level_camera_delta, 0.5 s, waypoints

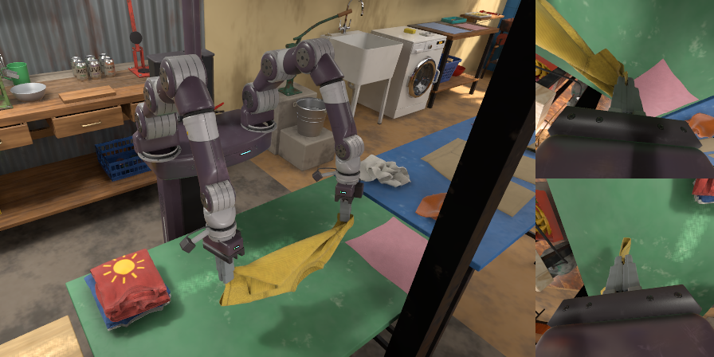R -60 719 659, 9 99 -12, -72 15 67, 5. L 277 715 908, 10 99 -13, 39 8 92, 3. Base. Camera 1709, 3 55 84, 100 -6 0

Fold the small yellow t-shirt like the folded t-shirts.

R545531456492500494498 L543529454491500493497
